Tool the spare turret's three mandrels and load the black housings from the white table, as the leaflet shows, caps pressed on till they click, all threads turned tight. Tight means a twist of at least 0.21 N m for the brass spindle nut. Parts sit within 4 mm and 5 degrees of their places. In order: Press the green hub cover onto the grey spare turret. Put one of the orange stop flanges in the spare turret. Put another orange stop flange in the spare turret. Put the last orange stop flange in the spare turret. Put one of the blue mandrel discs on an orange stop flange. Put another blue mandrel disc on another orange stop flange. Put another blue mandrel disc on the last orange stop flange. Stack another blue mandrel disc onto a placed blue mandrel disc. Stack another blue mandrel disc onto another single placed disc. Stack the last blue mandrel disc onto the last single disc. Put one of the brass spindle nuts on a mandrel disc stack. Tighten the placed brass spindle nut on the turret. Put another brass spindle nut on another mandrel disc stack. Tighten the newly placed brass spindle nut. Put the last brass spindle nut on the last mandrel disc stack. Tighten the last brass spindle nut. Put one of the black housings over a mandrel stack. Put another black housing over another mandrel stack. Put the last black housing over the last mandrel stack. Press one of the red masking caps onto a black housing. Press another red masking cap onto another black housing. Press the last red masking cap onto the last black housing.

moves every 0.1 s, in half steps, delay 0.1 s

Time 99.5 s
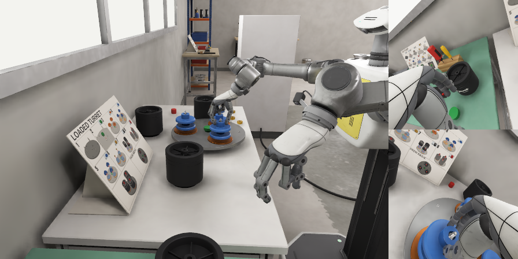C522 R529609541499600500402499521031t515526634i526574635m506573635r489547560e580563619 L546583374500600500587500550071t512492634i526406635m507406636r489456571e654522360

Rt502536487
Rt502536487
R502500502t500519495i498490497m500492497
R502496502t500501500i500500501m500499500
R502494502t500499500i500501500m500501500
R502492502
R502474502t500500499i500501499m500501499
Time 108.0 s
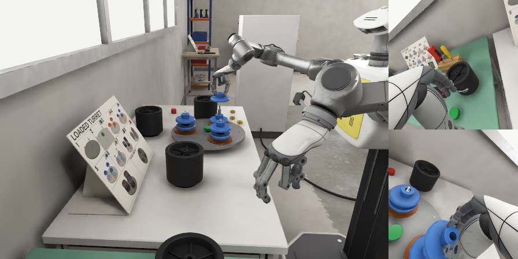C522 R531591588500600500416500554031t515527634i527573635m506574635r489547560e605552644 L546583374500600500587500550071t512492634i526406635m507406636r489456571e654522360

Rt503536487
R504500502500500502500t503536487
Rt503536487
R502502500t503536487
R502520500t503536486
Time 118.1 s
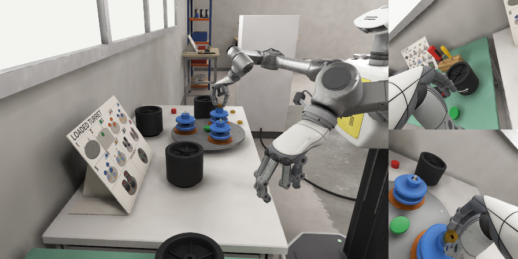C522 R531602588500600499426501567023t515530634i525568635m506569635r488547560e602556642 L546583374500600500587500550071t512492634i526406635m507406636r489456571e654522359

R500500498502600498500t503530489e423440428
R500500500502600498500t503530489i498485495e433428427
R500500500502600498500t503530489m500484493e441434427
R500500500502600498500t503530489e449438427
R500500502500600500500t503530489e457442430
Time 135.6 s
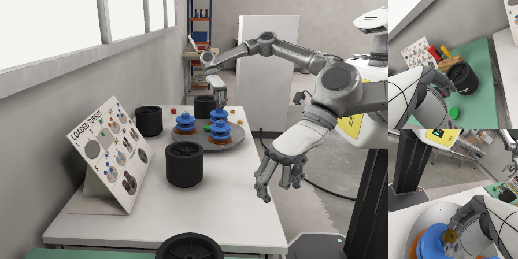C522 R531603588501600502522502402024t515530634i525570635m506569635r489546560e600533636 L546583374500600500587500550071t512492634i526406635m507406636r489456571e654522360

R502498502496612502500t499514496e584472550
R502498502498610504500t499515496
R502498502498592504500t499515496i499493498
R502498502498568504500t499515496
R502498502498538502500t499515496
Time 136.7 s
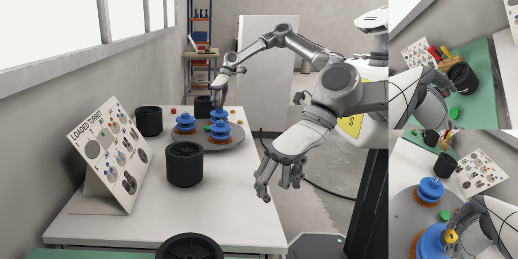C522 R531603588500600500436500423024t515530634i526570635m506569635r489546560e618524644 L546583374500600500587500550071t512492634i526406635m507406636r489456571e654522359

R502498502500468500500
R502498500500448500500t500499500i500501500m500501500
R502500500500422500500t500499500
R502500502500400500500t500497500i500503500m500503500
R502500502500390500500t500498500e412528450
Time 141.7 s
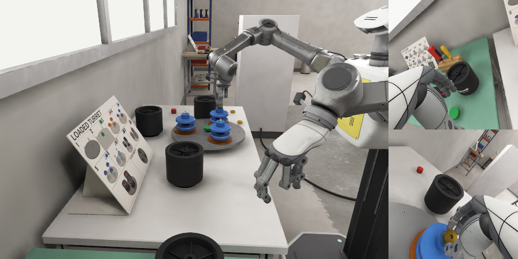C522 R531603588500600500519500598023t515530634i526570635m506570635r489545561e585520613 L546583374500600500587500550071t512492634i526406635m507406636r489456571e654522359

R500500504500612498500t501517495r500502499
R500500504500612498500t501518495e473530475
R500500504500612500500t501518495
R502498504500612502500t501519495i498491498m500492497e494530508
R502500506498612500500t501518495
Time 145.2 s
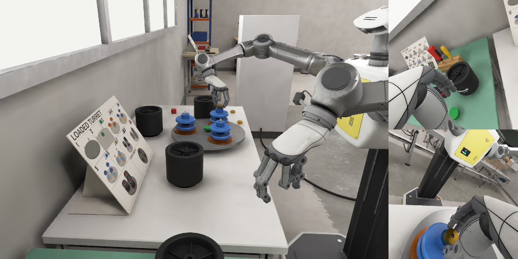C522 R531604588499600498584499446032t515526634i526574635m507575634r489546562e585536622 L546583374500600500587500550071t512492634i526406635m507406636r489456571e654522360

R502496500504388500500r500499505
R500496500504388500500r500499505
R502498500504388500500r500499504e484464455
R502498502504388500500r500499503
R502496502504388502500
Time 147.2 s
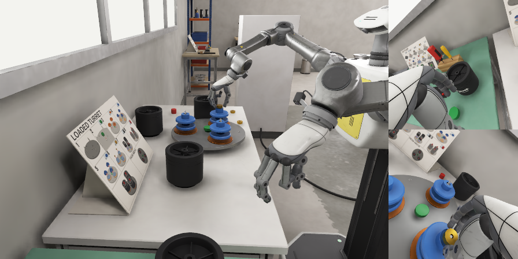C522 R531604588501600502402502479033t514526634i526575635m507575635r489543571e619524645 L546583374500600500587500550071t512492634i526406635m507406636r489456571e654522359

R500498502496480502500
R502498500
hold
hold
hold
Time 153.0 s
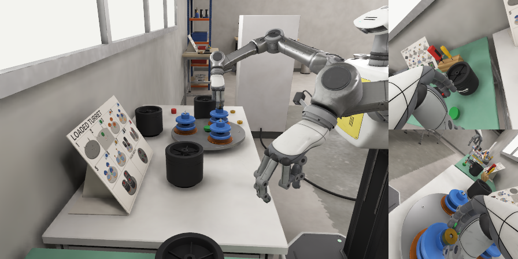C522 R531604588500600500494500400035t514525634i526576636m507576635r489544567e607531641 L546583374500600500587500550071t512492634i526406635m507406636r489456571e654522360

R502498500500460500500m500499500r500500503
R500500500500432500500r500500502
R500500500502410500500
R502500500502396500500e417514430
R502498498502392500500
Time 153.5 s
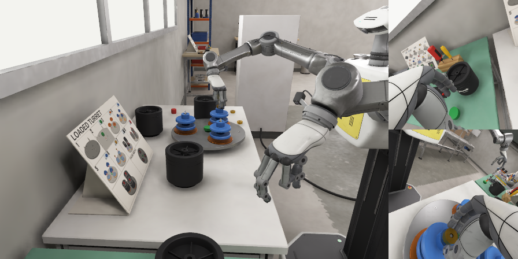C522 R531604588499600500546500411033t515526634i526576636m507575635r489543571e594535631 L546583374500600500587500550071t512492634i526406635m507406636r489456571e654522360

R502498498502390498500
R502498498502390498500
R502498500502392498500
R502498500504392500500e465478438
R502498500504392500500
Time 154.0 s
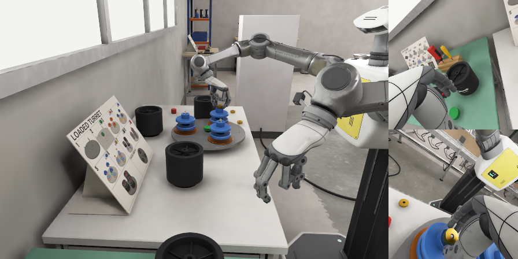C522 R531604588500600498599500488033t515526634i526576636m507575635r489543571e581533615 L546583374500600500587500550071t512492634i526406635m507406636r489456571e654521360

R502496500502392500500
R504496500502390500500
R502498502502390500500e507458484
R502498502502392500500
R502498502502392502500
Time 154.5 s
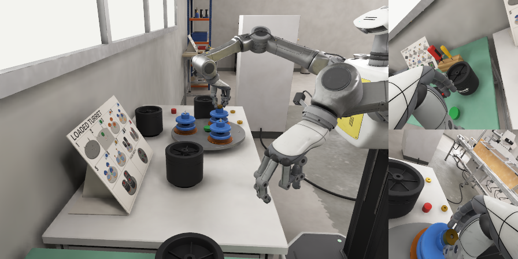C522 R531604588500600499565501576033t515526634i526576636m507575635r489543571e582523611 L546583374500600500587500550071t512492634i526406635m507406636r489456571e654522360

R502498502502392502500
R502496502502392502500
R502496500502406500500e539472532
R504496500500426500500
R504498500500456502500
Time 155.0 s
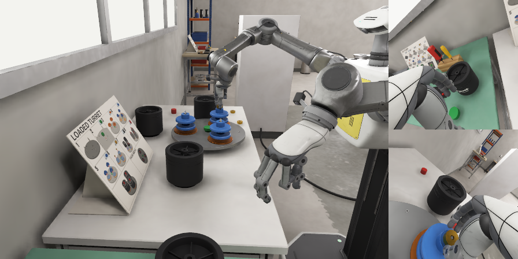C522 R531604588501600500481500598033t515526634i526576636m507575635r489543571e592516619 L546583374500600500587500550071t512492634i526406635m507406636r489456571e654522360

R502498500500482502500
hold
hold
Ri500499500m500499500
Rt501503500i500495500m500495500
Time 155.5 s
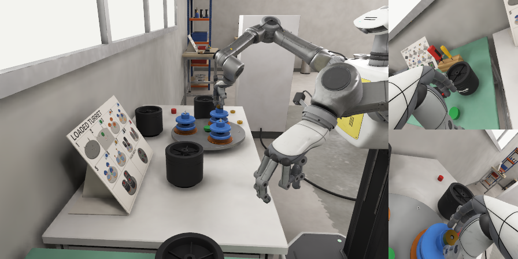C522 R531604588500600500468500595033t515526634i526576636m507575635r489543571e593516620 L546583374500600500587500550071t512492634i526406635m507406636r489456571e654522360

Rt501507500i500492500m500492500
Rt502510500i500494500m500495500
Rt500499500i500494500m500500499
Rt501510497i499495498m500494497r500500499
Rt502524492i498488496m499487495r500500497
Rt504533488i497485495m499484494
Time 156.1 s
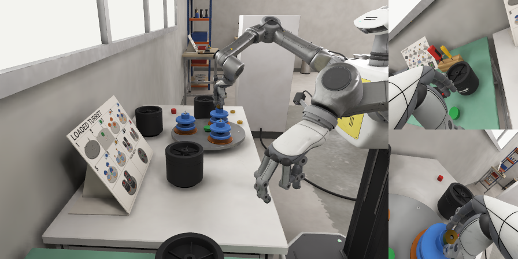C522 R531604588500600500468500595025t515528634i526569636m507570635r489543571e593516620 L546583374500600500587500550071t512492634i526406635m507406636r489456571e654522360

Rt503528491i498488496m499487495r500500497
Rt503527491m500486495r500500497
Rt502527491r500500497
Rt502527491r500500497
Rt502527491r500501497
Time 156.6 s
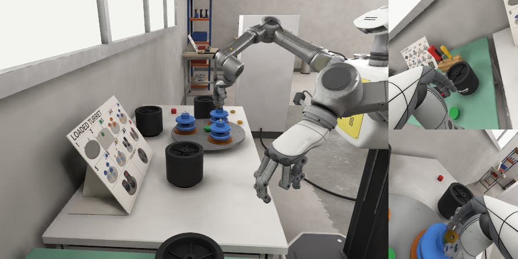C522 R531604588500600500468500595023t515529634i526568635m507570635r489544565e593516620 L546583374500600500587500550071t512492634i526406635m507406636r489456571e654522360

R502500504500510500500t502527491r500501497
R502500504498526500500t502527491r500501497
R504500502498536500500t503529490r500501498
R504498502500540500500t503532488i497487495m499484493
R504498502500540500500t504535486i497485495m499482492r500502499
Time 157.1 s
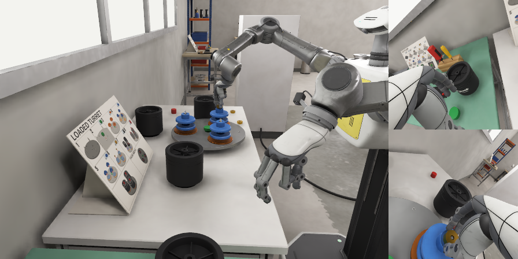C522 R531604588500600500486500599023t515530634i526567635m507570636r489545561e590517617 L546583374500600500587500550071t512492634i526406635m507406636r489456571e654522360

R504500502500540500500t504537484i497484494m498480491
R506500502500530500500t504537484
Rt504536485i497485494
Rt504535486m500481492
Rt503534487i496486495m501482492
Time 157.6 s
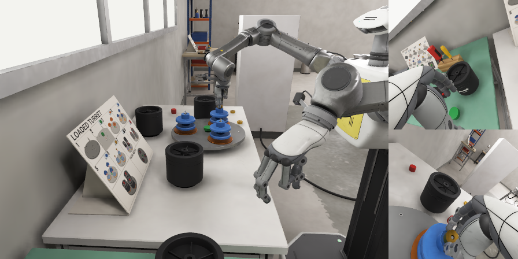C522 R531604588500600500510500600022t515530634i527567635m505570635r489547560e587519615 L546583374500600500587500550071t512492634i526406635m507406636r489456571e654522360

Rt503532488m501483493
R504498502500512500500t503531488i496487495m500484493
R504498502500526500500t503531488
R502500502500534500500t503530489e483508481
R504500502500536500500t503530489
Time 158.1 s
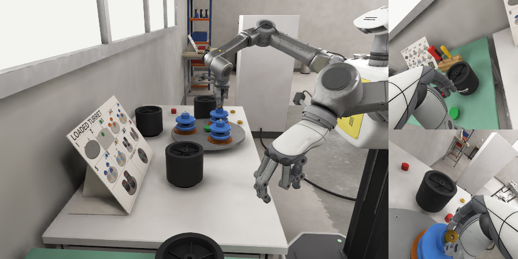C522 R531604588500600500525500597022t515530634i526567635m507570636r489547560e585520613 L546583374500600500587500550071t512492634i526406635m507406636r489456571e654522360

R504498502500526500500t503531489
Rt502531489
R504498502498504500500t502531489
Rt502531488i498487496
Rt502532488
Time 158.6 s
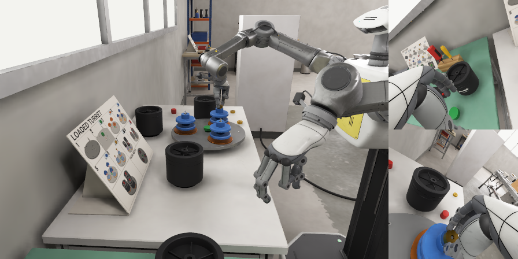C522 R531604588500600500535500594023t515530634i526567635m507570636r489547560e584520612 L546583374500600500587500550071t512492634i526406635m507406636r489456571e654521360

R504498500500512500500t502532488
R504500502500526500500t502532488i497487495
R502500502500536500500t502531488
R502498502500538500500t502531488
R504498500500528500500t502532488
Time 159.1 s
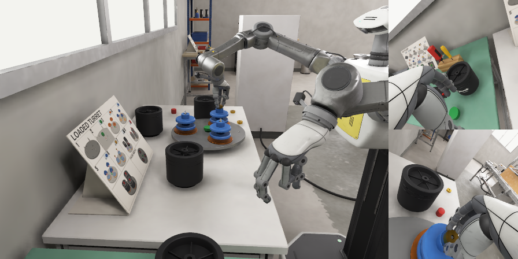C522 R531604588500600500554500584022t515530634i526566635m507571636r489547560e582523611 L546583374500600500587500550071t512492634i526406635m507406636r489456571e654521360

Rt502532488m499481492
Rt502533487m499480491
Rt502533487
Rt502529489i498489496m500482492
Rt500514496i499495498m500492497
R506498498t500499500i499500500m499500500
Ri499501500m499500500
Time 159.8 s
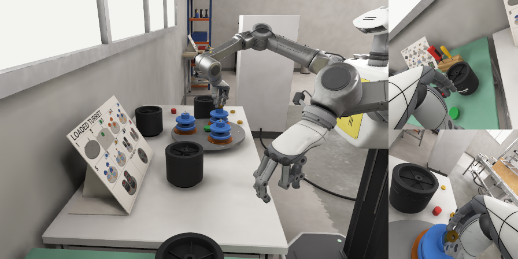C522 R531604588500600500559500581022t515530634i527566634m507572636r489547560e582523611 L546583374500600500587500550071t512492634i526406635m507406636r489456571e655521360

Rm499500500
Rt500500499i500500499m500501500
Rt500499500i500501500m500502500
Rt499497500i500505500m500505500r500499502
Ri499506500m501503499r500498505
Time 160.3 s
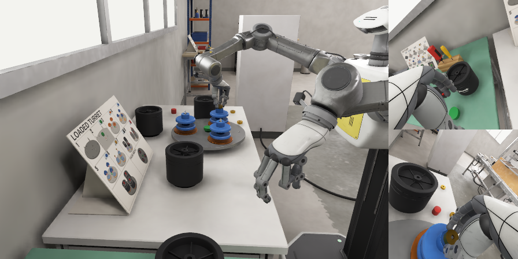C522 R531604588500600500559500581030t515527634i527571635m506575636r489547561e582524611 L546583374500600500587500550071t512492634i526406635m507406636r489456571e654521360

Rt500499500i499506500m501501499r500499506
Ri499503500r500499506
R502500502500484500500i500500501m500499500r500499505
R504500502500460500500r500498504
R504498502500430500500
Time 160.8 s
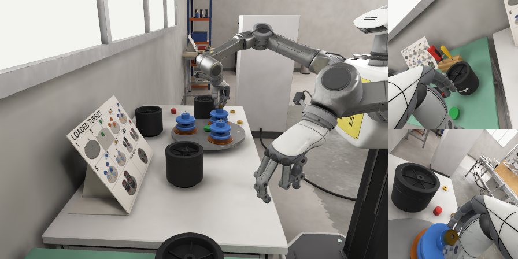C522 R531604588500600500548500588033t515526634i526575636m507575635r489544570e583522611 L546583374500600500587500550071t512492634i526406635m507406636r489456571e654522360

R504498502498408500500e531468524
R504496502500410502500r500500501
R504496500500426502500
R502498500500454500500
hold
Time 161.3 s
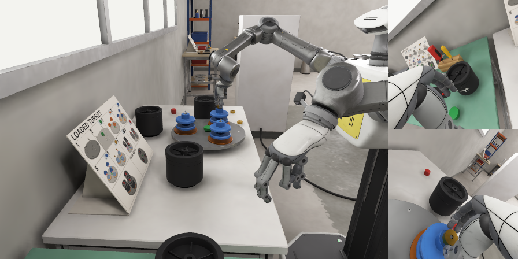C522 R531604588500600500482500598033t515526634i526575636m507575635r489543571e591516618 L546583374500600500587500550071t512492634i526406635m507406636r489456571e654522360

hold
hold
Ri500498500
Rt500503501i500495500m500496500
Rt501506501i500494500m500492500
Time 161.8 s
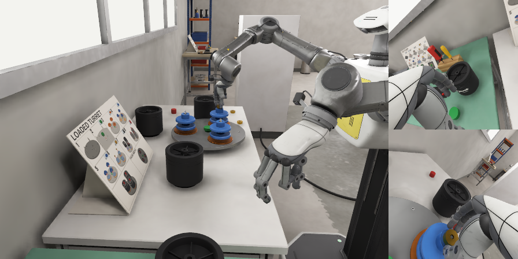C522 R531604588500600500481500598031t515526634i526573636m507574635r489543571e591516618 L546583374500600500587500550071t512492634i526406635m507406636r489456571e654522360

Rt501509500i500494500m500495500
Rt500503499m500499499
Rt501517495i498491497m500493497r500500498
Rt503530489i497485494m499486494r500500497
Rt504537485i497482493m499483493r500500497
Rt503528490i498486495m500488495r500500497
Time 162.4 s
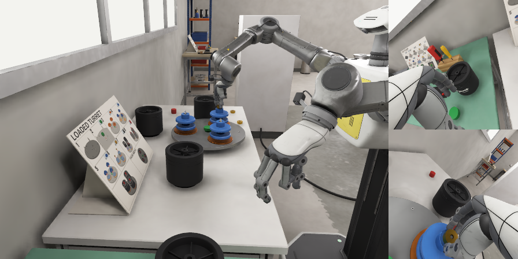C522 R531604588500600500481500598023t515530634i526569635m506570635r489543569e591516618 L546583374500600500587500550071t512492634i526406635m507406636r489456571e654522360

Rt503529489m500487495r500500497
Rt503530489i497485495r500500497
Rt503530489r500500497
Rt503529489r500501497
R502498504500510500500t502529489r500501497
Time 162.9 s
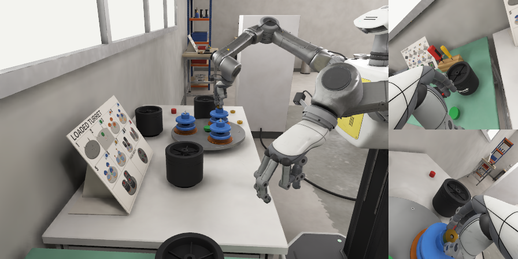C522 R531604588500600500481500598023t515530634i526569635m506570635r489543564e591516618 L546583374500600500587500550071t512492634i526406635m507406636r489456571e654522360

R502498504500526502500t502529490i498486495
R502498502500538502500t503532488i498484495m500486494r500501498
R502498502500542500500t503535486i497483494m499485493
R502498502500542500500t503535486i497484494m499484493r500501499
R504498502500540500500t503534486m499484493r499502499
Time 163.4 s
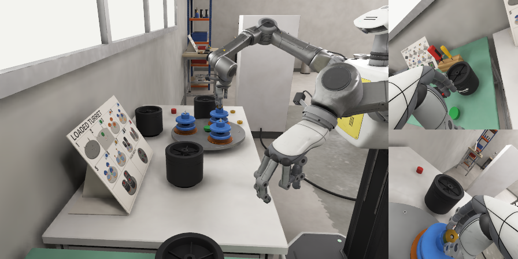C522 R531604588500600500507500600022t515530634i526567635m507571635r489545561e587519614 L546583374500600500587500550071t512492634i526406635m507406636r489456571e654522360

R508498502500530500500t503533487i497487495
Rt503532487m499482492
Rt503533487
Rt503532487
R508498500498502498500t503532487
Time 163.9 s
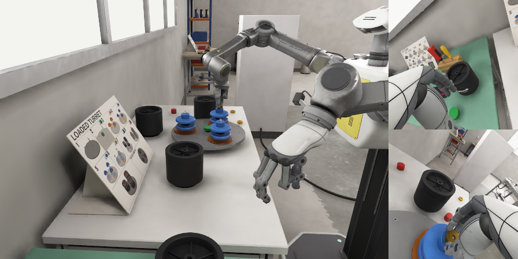C522 R530604588499600500523500597021t515531634i526566635m507571635r488547560e585520613 L546583374500600500587500550071t512492634i526406635m507406636r489456571e655521360

R510498500498512498500t503532487
R512498501500526500500t503532487
R512498501500534500500t502532487
R512498499500538498500t502532487
R510498498500528498500t502532488i497488496
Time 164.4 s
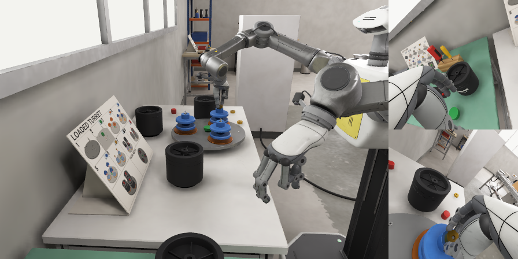C522 R530604588499600500540500592021t515531634i526566635m507572635r488547560e583522612 L546583374500600500587500550071t512492634i526406635m507406636r489456571e655521360

Rt502532488
R512498499t502532488
Rt502532488i497489496e496498492
Rt502531488
Rt502531488
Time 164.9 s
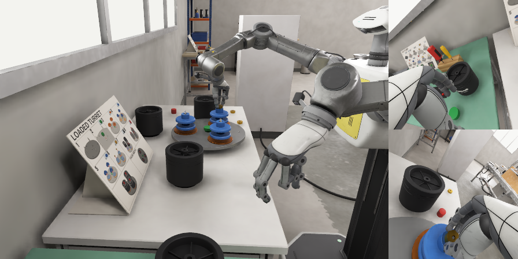C522 R530604588500600500547500588022t515531634i526565635m507572635r488547560e583522611 L546583374500600500587500550071t512492634i526406635m507406636r489456571e655521360

R512498499498504500500t502531488
R512498499498514500500t502531488m499482492
R512498497500528500500t502531488
R512498497500536498500t502531488i497489496
R508498496500538498500t502531488
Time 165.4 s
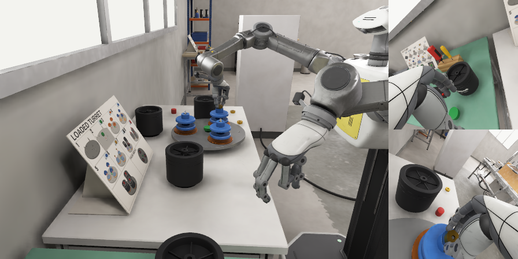C522 R531604588499600500557500582022t515531634i527568635m508571635r488547560e582523611 L546583374500600500587500550071t512492634i526406635m507406636r489456571e655521360

R506500498498528498500t502532488i497486495
Rt503532488i496485495
Rt503532488
R506498498500502500500t503532488
Rt502529489i497487495m498485493
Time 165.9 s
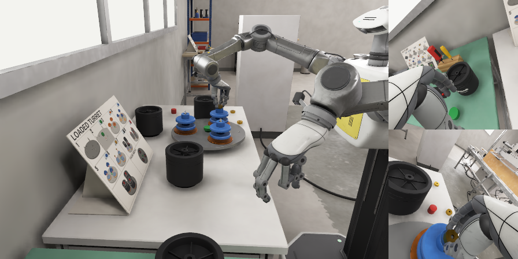C522 R531604588500600500569500573023t515530634i526568635m508571635r488547560e581525610 L546583374500600500587500550071t512492634i526406635m507406636r489456571e655521360

Rt501514496i499494498m499493497
Rt500499500i500501500m501500500
Ri500501500m501500500
Rt500499500i500501500m501500500
R506500498m500501500
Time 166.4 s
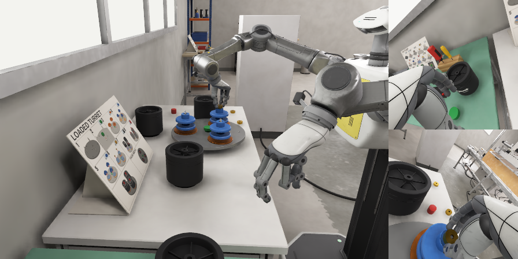C522 R531604588500600500569500572027t515528634i527570636m508572635r488547560e581525610 L546583374500600500587500550071t512492634i526406635m507406636r489456571e655521360

Rt500499500i499501500m500502500
Rt499496500i499504500m500504500r500499502
Ri499505499m499503500r500498505
Rt500499500i499504499m499501500r500499506
Ri499501500m499499500r501499506
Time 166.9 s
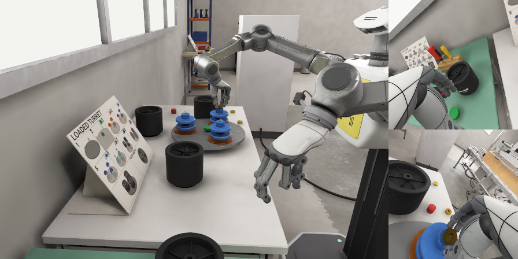C522 R532604587500600500569500572035t514525634i526576635m507576635r488545565e581525610 L546583374500600500587500550071t512492634i526406635m507406636r489456571e654522360

R502498504500484500500r501499505
R502498504500460500500t500501500r500498504
R502498504500436502500r500499503
R502498502500418502500
R502498502500410500500
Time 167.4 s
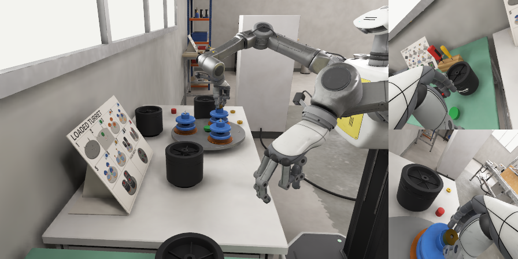C522 R531604588500600500534500594033t515526634i525575635m507575635r489544571e584521613 L546583374500600500587500550071t512492634i526406635m507406636r489456571e654522360

R502496502500408500500e535470528
R502498502500418500500
R504498502500432500500
R504498502500458502500
R502498502498482502500
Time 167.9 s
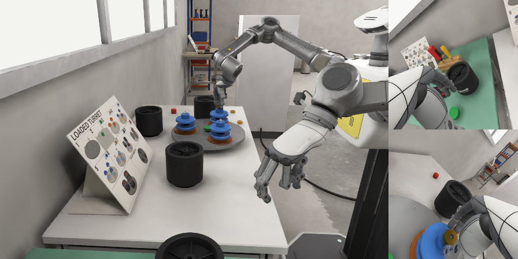C522 R532604588500600500469500595033t515526634i525575635m507575635r489544571e593516620 L546583374500600500587500550071t512492634i526406635m507406636r489456571e654522360

hold
hold
hold
Rt501504500i500496500m500496500
Rt501507500i500492500m500493500
Rt501504500i500495500m500495500
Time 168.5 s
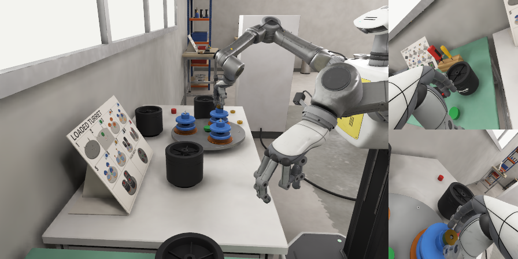C522 R531604588500600500468500595030t515527634i525573635m507573635r489544571e594516621 L546583374500600500587500550071t512492634i526406635m507406636r489456571e654522360

Rt500499500i500495500m500495500
Rt501511497i500495498m500496498r500500499
Rt503527491i499489496m500490495r500500497
Rt505539484i498483493m499485492
Rt505539484i497483494m499484493r500500497
Rt504538485i497482494r500500497
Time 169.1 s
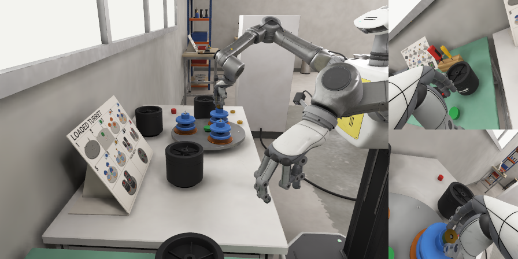C522 R532604588500600500468500595023t515530634i527569635m506569634r489544568e593516621 L546583374500600500587500550071t512492634i526406635m507406636r489456571e654522360

Rt504537485r500500497
Rt504537485r500500497
Rt504537485r500501497
R502498502500512500500t504537485r500501497
R502498502500528500500t504537485i496483494r500501497
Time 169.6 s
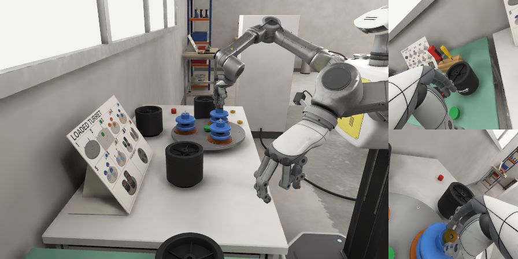C522 R532604588500600500470500595023t515530634i527569635m506569635r489545563e593516620 L546583374500600500587500550071t512492634i526406635m507406636r489456571e654522360

R500498502500538500500t504537485r500501498
R500498502500542500500t504536485
R502498502500542500500t504536486r500502499
R504498502500540500500t504535486i497484494
R504498502500530500500t504534486i497485494
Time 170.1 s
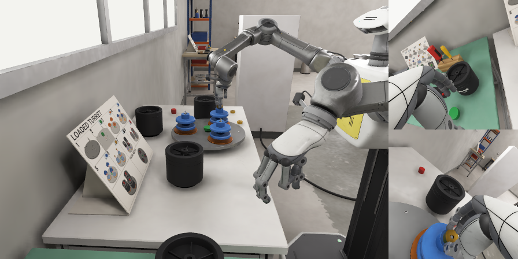C522 R531604588500600500505500600022t515530634i526568635m506570635r489547560e588518616 L546583374500600500587500550071t512492634i526406635m507406636r489456571e654522360

Rt504534486
Rt504534486i496486495
Rt504534486
Rt504534486
R504500502500512500500t504534486
R506500502500526500500t504534486e487504483
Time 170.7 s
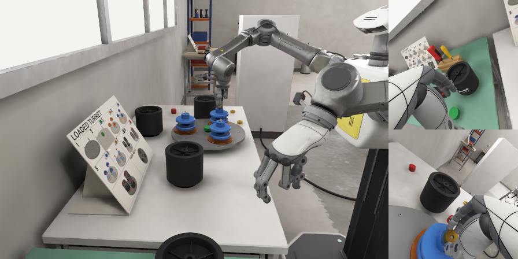C522 R531604588500600500512500599022t515530634i526568635m507570635r489547560e587519615 L546583374500600500587500550071t512492634i526406635m507406636r489456571e654522360

R506498500500536500500t504535486
R504498500500538500500t504535486
R506500500500528498500t504535486i497484494
Rt504533487i497485495m499481492
Rt504533487
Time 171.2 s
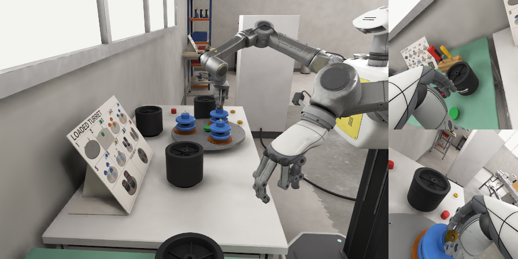C522 R531604588500600501535500594022t515531634i526567635m507571635r489547560e584520612 L546583374500600500587500550071t512492634i526406635m507406636r489456571e655521360

R510498500498502500500t504533487i497486495
Rt503533487
Rt503530489i497488496m500483493
Rt501514496i499495498m500492497
Rt500499500i500501500m499500500
Rm499500500
